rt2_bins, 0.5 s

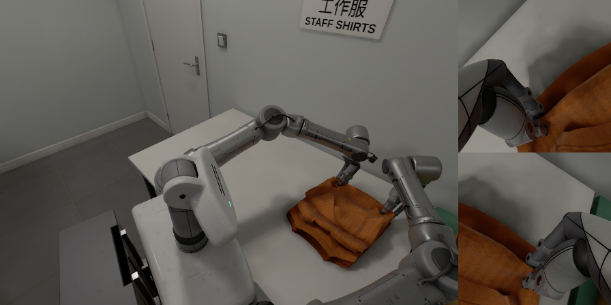R 772 -121 75, -47 -1 -88, 88 1 -47, 2, tips 16 36 135, 26 54 136, 9 55 136, -11 55 133. L 761 63 68, -47 -4 -88, -88 -7 48, 2, tips 16 -36 135, 26 -53 135, 10 -55 136, -12 -52 132. Base. Camera -3 -257 792, 40 67 -63, 85 -53 -2

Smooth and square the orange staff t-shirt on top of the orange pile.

0 131 128 128 128 128 128 255 128 128 128 128 128 128 128 128 128 128 128 128 131 128 128 128 128 128 255 128 128 128 128 128 128 128 128 128 128 128 128 128 128 128
